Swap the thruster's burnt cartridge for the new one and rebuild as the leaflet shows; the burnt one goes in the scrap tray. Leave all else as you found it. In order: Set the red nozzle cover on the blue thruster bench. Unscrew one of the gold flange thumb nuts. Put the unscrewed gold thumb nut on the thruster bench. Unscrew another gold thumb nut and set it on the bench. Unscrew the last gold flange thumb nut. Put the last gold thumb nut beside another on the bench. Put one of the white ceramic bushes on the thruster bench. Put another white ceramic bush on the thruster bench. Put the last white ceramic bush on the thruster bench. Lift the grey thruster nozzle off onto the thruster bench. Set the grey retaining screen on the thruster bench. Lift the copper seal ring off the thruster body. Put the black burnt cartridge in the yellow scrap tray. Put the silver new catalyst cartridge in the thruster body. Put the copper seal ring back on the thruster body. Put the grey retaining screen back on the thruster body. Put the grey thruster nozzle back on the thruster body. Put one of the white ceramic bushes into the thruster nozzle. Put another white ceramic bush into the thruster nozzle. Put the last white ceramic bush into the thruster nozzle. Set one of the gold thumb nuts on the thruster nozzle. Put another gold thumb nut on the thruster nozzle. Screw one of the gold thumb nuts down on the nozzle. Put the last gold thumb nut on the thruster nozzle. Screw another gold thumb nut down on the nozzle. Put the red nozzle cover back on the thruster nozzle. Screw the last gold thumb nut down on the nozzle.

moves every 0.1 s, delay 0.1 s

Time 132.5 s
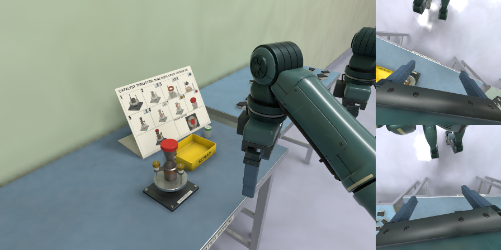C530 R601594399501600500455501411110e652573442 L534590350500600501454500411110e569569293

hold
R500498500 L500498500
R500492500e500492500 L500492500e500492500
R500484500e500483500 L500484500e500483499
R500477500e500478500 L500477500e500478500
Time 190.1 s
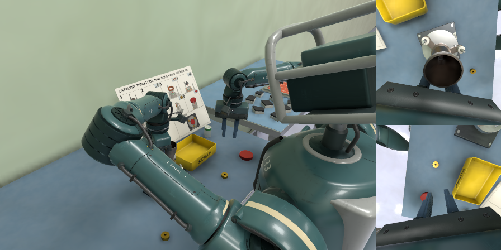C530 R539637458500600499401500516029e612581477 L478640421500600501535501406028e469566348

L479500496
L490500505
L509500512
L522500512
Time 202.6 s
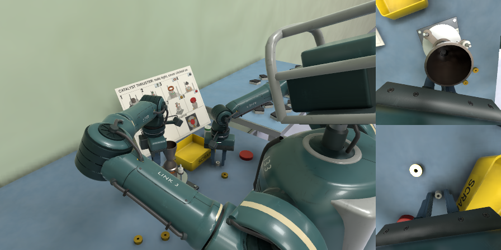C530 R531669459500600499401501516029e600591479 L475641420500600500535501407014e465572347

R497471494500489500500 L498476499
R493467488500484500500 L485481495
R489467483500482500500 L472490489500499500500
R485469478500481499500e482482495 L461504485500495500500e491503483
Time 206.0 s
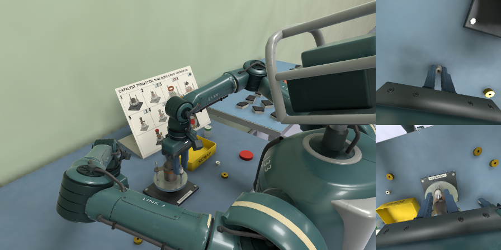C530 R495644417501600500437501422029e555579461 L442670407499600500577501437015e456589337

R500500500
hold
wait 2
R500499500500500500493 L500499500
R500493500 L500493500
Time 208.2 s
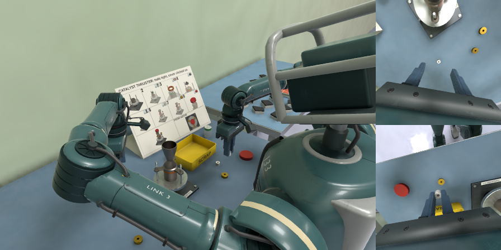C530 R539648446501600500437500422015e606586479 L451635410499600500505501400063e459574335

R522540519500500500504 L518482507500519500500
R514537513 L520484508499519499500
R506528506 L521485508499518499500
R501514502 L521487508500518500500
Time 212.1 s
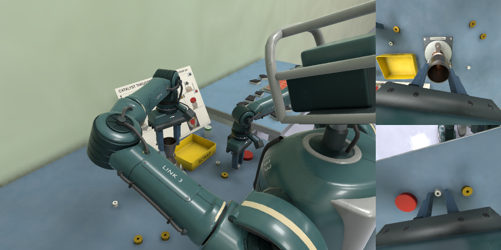C530 R549667454501600500437500422029e618596478 L486623425500600500419500442047e468570351

R485457492 L487477488e498489486
R477457488 L474485475
R468461484 L464494466
R463468482 L461501463
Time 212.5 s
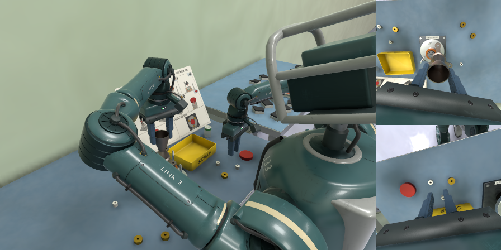C530 R541649450501600500437501422025e612588478 L479615418500600501419500442047e467566345

R459473480 L460506462
R456478479 L460508462e485508460
R455483478 L461512463e488509462
R453486478 L461515463e490511463
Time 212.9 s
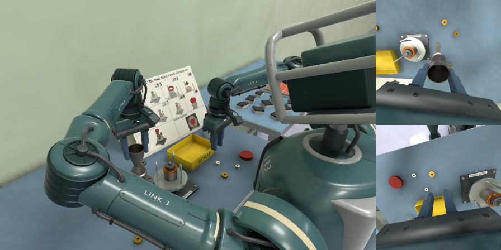C530 R524639442501600500437501422025e593580477 L462618402500600501419500442047e459570329

R453489477 L463520465e491515465
R452492477 L464523467e493516468
R452495477 L467530469e494518471
R453499478 L470536472e495519475
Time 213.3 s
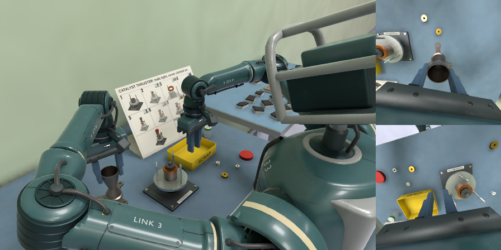C530 R501634431502600500437501422025e567576467 L445629385500600501419500442047e455577311

R457503480 L477542478e496519480
R464508484 L483546483
R479513491 L490541490
R493515498 L495530496
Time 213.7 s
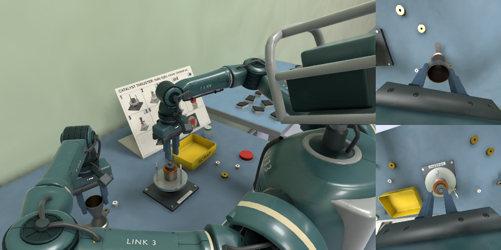C530 R487636424502600500437501422025e554577459 L438645378500600500419500442047e454584305

R500511501 L499516500
hold
L501499500
hold
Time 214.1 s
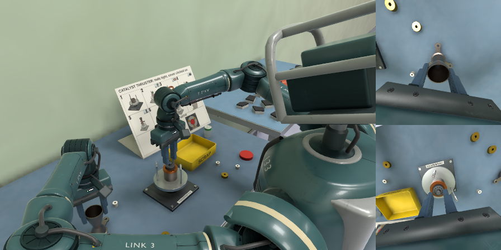C530 R487640424501600500437501422025e553579459 L437651378500600500419500442047e453587305

L500499500
hold
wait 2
R500505500 L501504500
R499509501 L501509500
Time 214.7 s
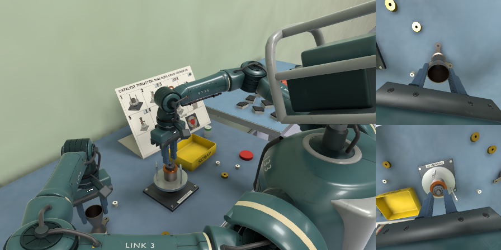C530 R487640424501600500437501422025e553579459 L437652378500600500419500442047e453588305

R499510501 L500509500
R500506500 L500505500
R501503500
R500501500 L500500500
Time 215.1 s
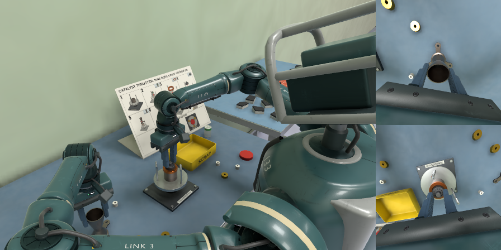C530 R487643424501600500437501422025e552581459 L437654378500600500419500442047e453589305

hold
R500500500500500500483 L500501500500500500516
hold
hold
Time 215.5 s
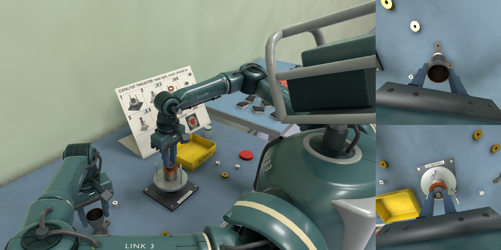C530 R486643424501600500437501422013e552581459 L437655378500600500419500442058e453589305

hold
R500498500 L500498500
R500492500 L500486500
R500485500 L501473501
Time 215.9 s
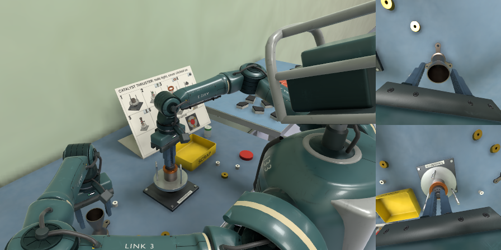C530 R486642424501600500437501422011e553580459 L437653378500600500419500442063e453588305

R500478500500500500490 L508467507500498500500
R503476502 L515467515500496500503
R514480513 L525472524500495500500e502483521
R528487525 L532478530500495500497e503482527
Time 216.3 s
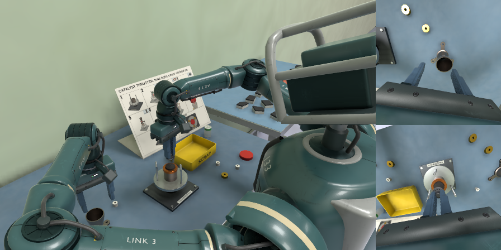C530 R488633426501600500437501422011e556576460 L443639383500600501422500438066e454582309

R538494535e542496526 L537484534500495500500
R542500539e547500526 L538488535500494500500
R542505540e548504524 L538491536500494499500
R542509540 L538494536500494499500
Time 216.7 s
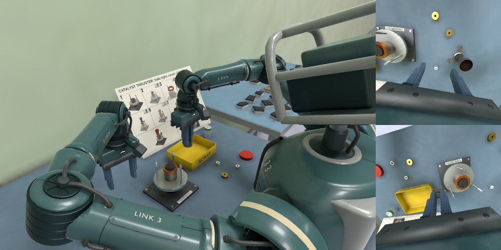C530 R505632442500600500437500422011e575576471 L459634398500600500427500432062e456577323

R543512539 L538497536500494500500
R542515538 L538498536500494500500
R540519538 L538499536501495500500
R539524537e545515507 L537501536501495500500e517495538
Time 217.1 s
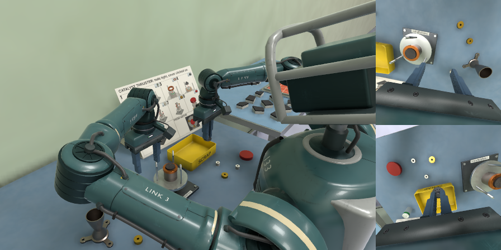C530 R523639458501600500437500422011e595582478 L475633414500600500433500426062e461575340

R536530534e542516504 L534505532500496500500e518497536
R533535531e536518502 L528510526500497500500e515501530
R527543526e528520501 L516518515
R521547520e518518500 L505523506
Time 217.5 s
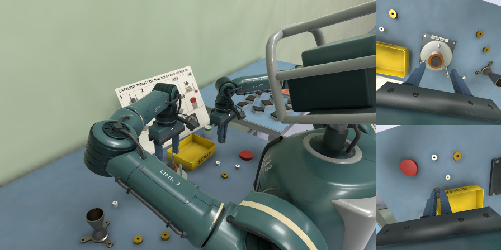C530 R535651470501600500437500422011e608588479 L486635424500600500437500423062e466574351

R512543511 L499522500
R505533505 L499516500
R501518502 L500509500
R500506501
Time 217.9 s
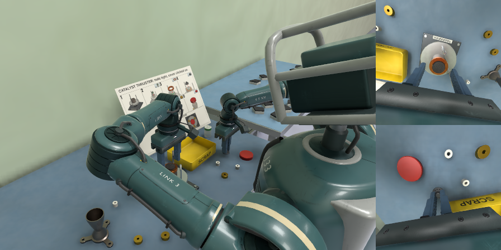C530 R540668474501600500437501422011e613595479 L486644425500600500437500423062e466579353

hold
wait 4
R500504500 L500504499
R500508500 L499508499
R500509500 L499508500
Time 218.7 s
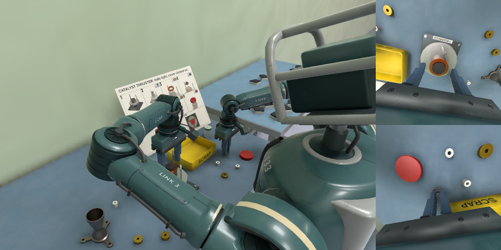C530 R540669474501600500437501422011e612595479 L486645424500600500437500423062e465579353

R500505500 L500505500
R500503499
L500501500
hold
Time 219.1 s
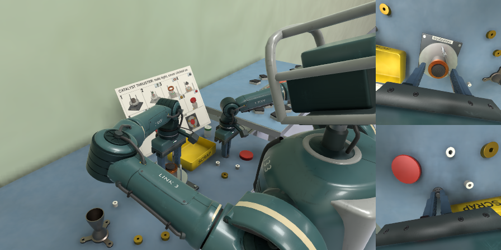C530 R540671474501600500437501422011e612596479 L486647424500600500437500423062e465580353

R500501500500500500515 L499500500500500500479
R500501500500500500514 L500500500
hold
hold
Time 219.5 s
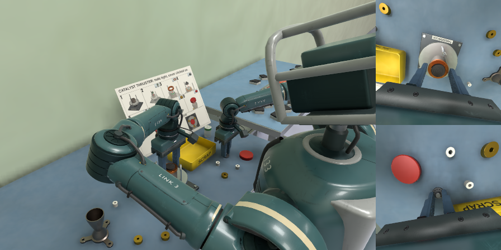C530 R540671474501600500437501422025e612596479 L486647424500600500437500423049e465580353

R500499500 L500498500
R500493500 L500489500
R500485499 L500478500500500500490
R497471496 L500470500
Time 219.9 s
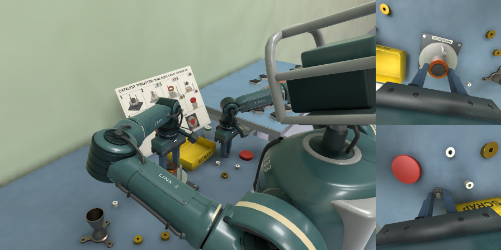C530 R540670474501600500437501422025e612596479 L486645424500600500437500423048e465579353

R494460493500500500521 L499467497
R486456487 L494475483
R479457480e479480500 L487484467e487488467
R471462473e470478499 L482492455e483492456
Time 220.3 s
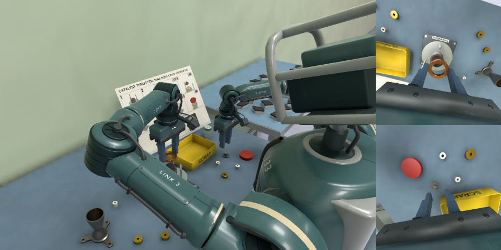C530 R536653471501600500437501422041e609589479 L485633420500600500436500423048e464573345

R468468469 L480496450e483496450
R465475466 L480499449
R462479465 L480499449
R461484463 L479500448
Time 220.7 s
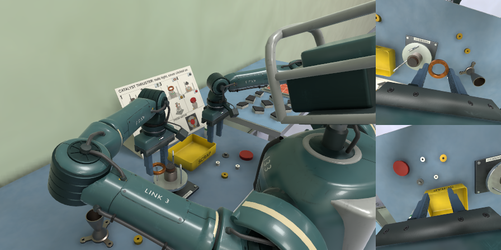C530 R522640457501600500437501422046e591581477 L476631399500600501437501423048e457573323

R461487464 L480500448
R461490463e454489483 L480501449e499508445
R460492462e454490480 L481501450e503509447
R459495462e454493477 L484501459e505510457
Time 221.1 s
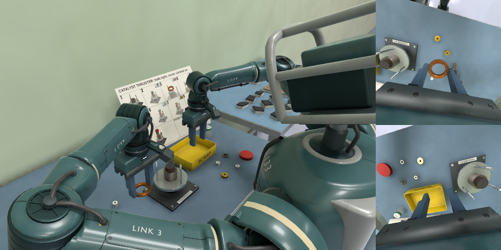C530 R508635444502600500437501422046e577578472 L469631380500600501437501423048e456576306

R460499463e456497475 L489501471
R464504467e460501475 L494500485
R470509472e468504478 L498500495
R482515484
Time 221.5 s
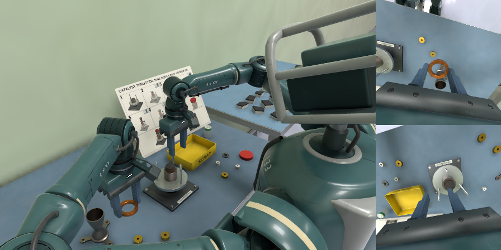C530 R491634428502600500437501422046e558576462 L464631367500600501437500423048e458579292

R493520495
R499519500
R500514501
R500507500
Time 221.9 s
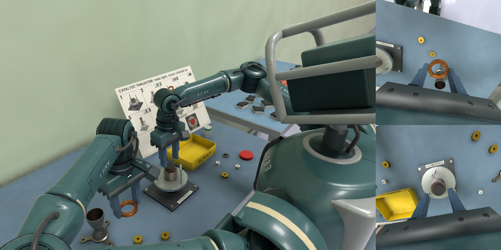C530 R486642424501600500437501422046e552580459 L464631367500600500437500423048e458579292

hold
hold
hold
hold
R500505501
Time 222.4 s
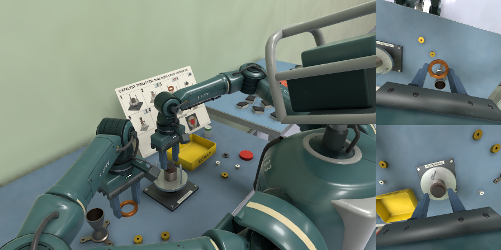C530 R486644424501600500437501422046e552581459 L464631367500600500437500423048e458579292

R501511501
R501511501
R500507500
hold
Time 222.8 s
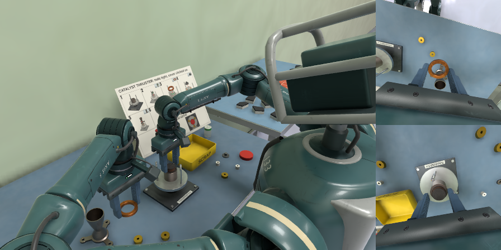C530 R487647424501600500437501422046e552582459 L464631367500600500437500423048e458579292

hold
R500500500500500500479
hold
hold
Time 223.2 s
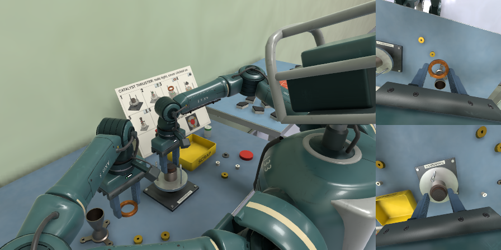C530 R487648424501600500437501422037e552583459 L464631367500600500437500423048e458579292

hold
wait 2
R500498501
R501488500500500500490
R501476500
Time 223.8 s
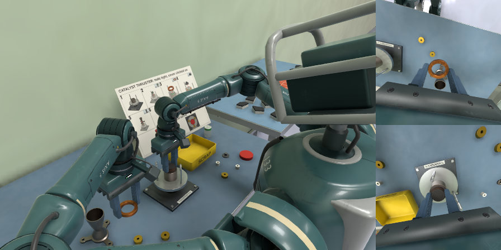C530 R487647424501600500437501422031e552583459 L464631367500600500437500423048e458579292

R501467500
R501463500
R501462500
R501464502
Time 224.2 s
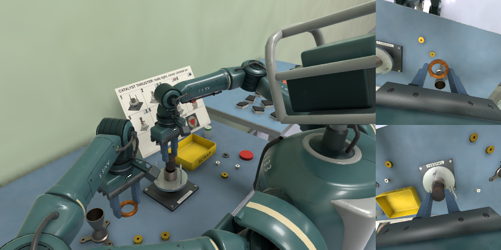C530 R487633424501600500437501422031e554576458 L464631367500600500437500423048e458579292

R507472514e512486503
R514484528e520492512
R519495541e527500520
R521503546e530506522
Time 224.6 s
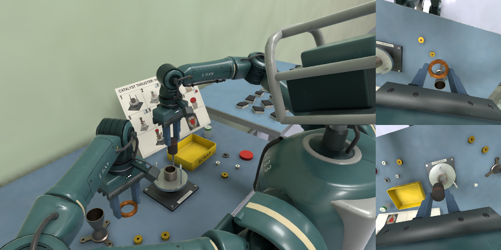C530 R491623432501600500437501422031e561572462 L464631367500600500437500423048e458579292

R522510546e530509521
R522515545e529511519
R520521541e526513517 L500499500
R517528538e523516515
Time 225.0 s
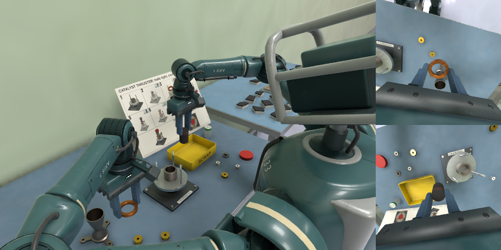C530 R498627449501600500437501422031e571575469 L464631367500600500437500423048e458579292

R514536532e518518512
R511541524
R506535513
R503526506
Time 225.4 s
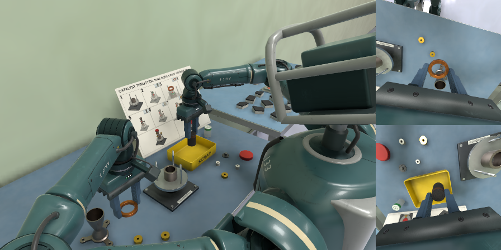C530 R505644463501600500437501422031e579585475 L464631367500600500437500423048e458579292

R501514501
R500505500
hold
hold
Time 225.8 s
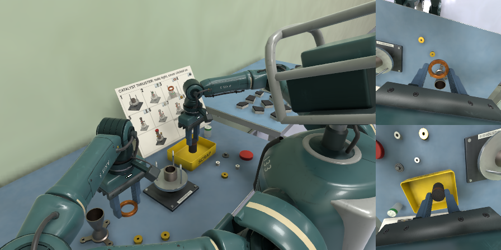C530 R505649464501600500437501422031e579586475 L464631367500600500437500423048e458579292

R500506500
R500513500
R500519500
R500520500
R500519500
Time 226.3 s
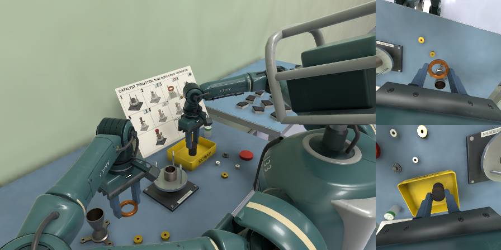C530 R505654464501600500437501422031e579589476 L464631367500600500437500423048e458579292

R500516500
R500512501
R500508500500500500514
R500504500
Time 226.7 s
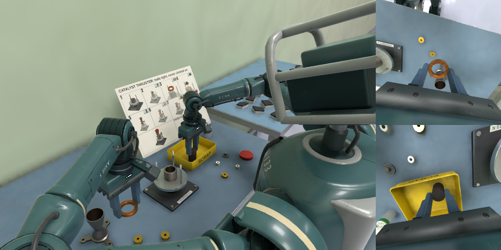C530 R505661464501600500437501422031e578592476 L464631367500600500437500423048e458579292

hold
hold
R500499500
R500492500
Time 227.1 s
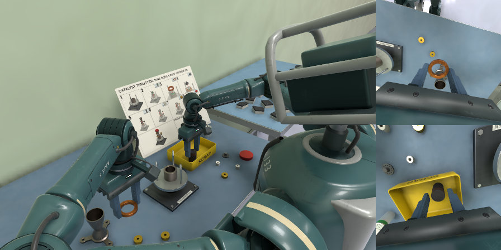C530 R505662464501600500437501422045e578592476 L464631367500600500437500423048e458579292

R501484502
R505480513500503500500
R510482526500507500500e514492503
R514486538499509500500e518494504
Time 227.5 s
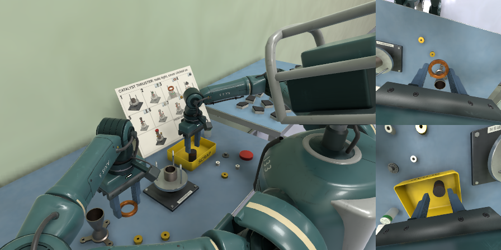C530 R506656466501600500436501423045e580590476 L464631367500600500437500423048e458579292

R516491544499510500500e517498504
R517496546500511500500e515500503
R517498547501511500500
R517499546500511500500
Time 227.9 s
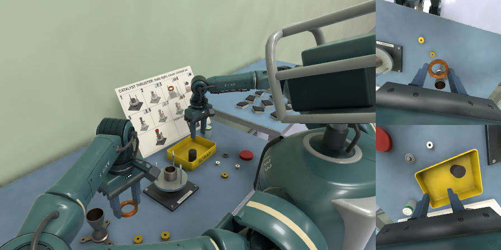C530 R513652486501600500424500435045e588589478 L464632367500600500437500423048e458579292

R517502547500511500500
R517505546500511500500
R516508544500511500500
R512510533501510500500
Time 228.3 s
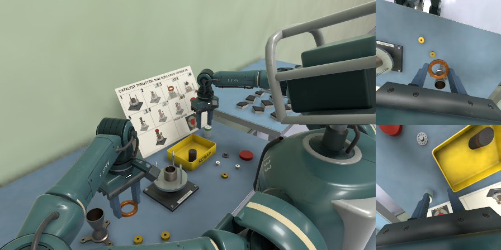C530 R520653506501600499415500448045e590592479 L464631367500600500437500423048e458579292

R507511521501508500500
R503508510
hold
hold
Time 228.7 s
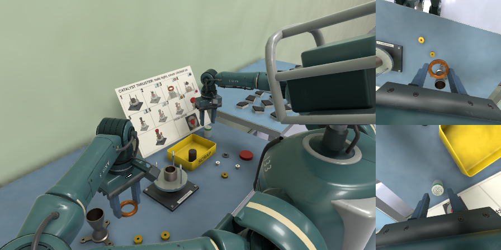C530 R523657514501600499410500456045e589594479 L464631367500600500437500423048e458579292

hold
hold
R501507498
R502515497
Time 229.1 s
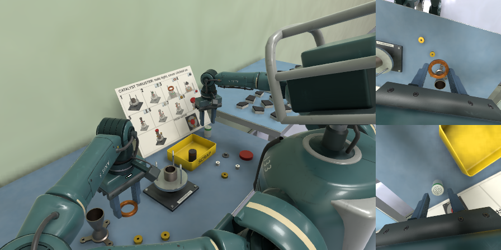C530 R523657514501600500410501456045e589594479 L464631367500600500437500423048e458579292

R502515498
R501510499
R500504500
R500502500
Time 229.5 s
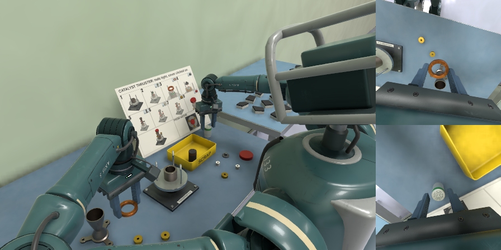C530 R524662513501600500410501456045e590596479 L464631367500600500437500423048e458579292

hold
R500500499500500500479
hold
hold
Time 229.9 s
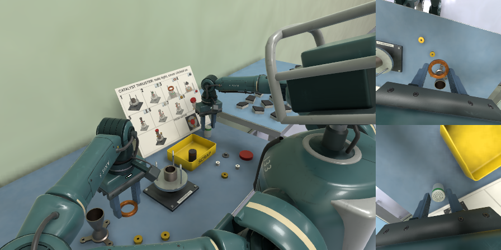C530 R524663513501600500410501456036e590596479 L464631367500600500437500423048e458579292

hold
R500498500
R499487499500499500500
R498474496500496500490
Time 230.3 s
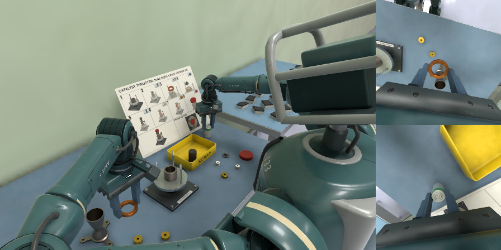C530 R524662513501600500410501456031e590596479 L464631367500600500437500423048e458579292

R495461487500494500500
R491455477500494500500e502476497
R487456468500494500500
R484461461500493500500
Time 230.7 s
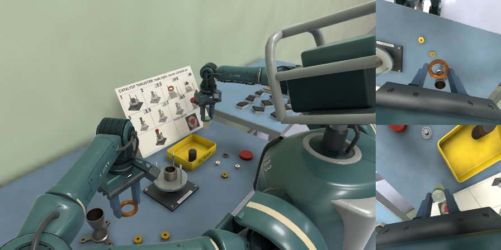C530 R520643504500600500415500448031e591587478 L464631367500600500437500423048e458579292

R482469456500493499500
R480473453499493499500
R479478451499494500500
R478482449500494500500
